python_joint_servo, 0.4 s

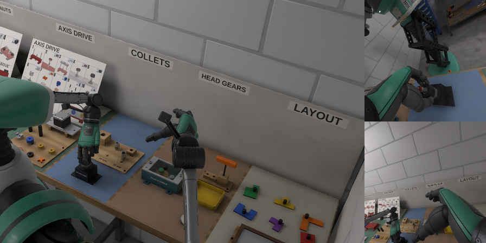R joints 54 57 -33 124 -93 46 -123, 432 -43 482, -4 85 -52, 94 21 27, 96, tips 15 -12 123, 21 106 124, 4 106 125, -13 107 122, -28 104 102. L joints 60 60 -73 71 110 -95 -123, 405 362 93, 0 0 -100, 65 76 0, 32, tips 16 -22 124, 24 -69 125, 6 -69 125, -10 -43 56, -22 -41 51. Torso joints 393. Base. Camera -179 -760 1148, 57 60 -57, 77 -63 10
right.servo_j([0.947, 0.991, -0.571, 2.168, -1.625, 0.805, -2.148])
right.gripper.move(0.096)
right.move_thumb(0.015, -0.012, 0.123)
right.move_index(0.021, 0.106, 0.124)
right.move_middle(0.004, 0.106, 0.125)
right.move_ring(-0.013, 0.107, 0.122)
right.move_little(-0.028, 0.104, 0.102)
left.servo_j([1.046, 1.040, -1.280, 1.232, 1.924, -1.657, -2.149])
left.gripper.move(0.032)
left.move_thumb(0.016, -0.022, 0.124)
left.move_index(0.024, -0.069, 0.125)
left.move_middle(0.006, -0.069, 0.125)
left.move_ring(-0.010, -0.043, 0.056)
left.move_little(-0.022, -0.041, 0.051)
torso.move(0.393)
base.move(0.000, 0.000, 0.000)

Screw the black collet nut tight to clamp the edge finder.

right.servo_j([0.944, 0.995, -0.567, 2.169, -1.618, 0.803, -2.152])
left.servo_j([1.119, 0.909, -1.355, 1.229, 1.653, -1.900, -2.630])
left.gripper.move(0.013)
left.move_thumb(0.015, -0.036, 0.121)
left.move_index(0.023, -0.064, 0.124)
left.move_middle(0.006, -0.065, 0.123)
left.move_ring(-0.011, -0.043, 0.056)
left.move_little(-0.021, -0.041, 0.051)
